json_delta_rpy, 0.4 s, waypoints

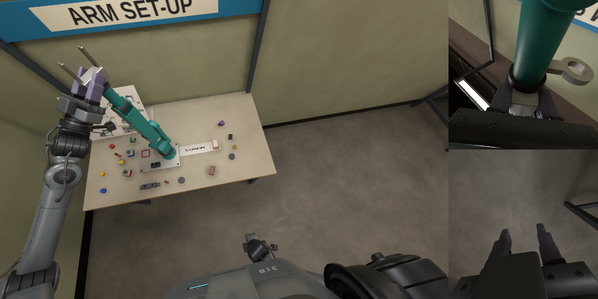R 29 -109 804, 0 0 -100, 100 0 0, 45. L 614 280 1393, 75 -52 42, 57 82 1, 34. Base. Camera 214 -10 1704, 35 -7 -93, -19 -98 0

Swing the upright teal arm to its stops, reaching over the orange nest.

{"right": {"position": {"x": 1.2, "y": -1.2, "z": 0.1}}, "left": {"position": {"x": 1.8, "y": 0.2, "z": -0.1}, "rotation": {"roll": -0.5, "pitch": -0.3, "yaw": 25.4}, "grip": 0.16}, "base": {"forward": 0.1, "left": -0.1, "turn_left": 0.0}}
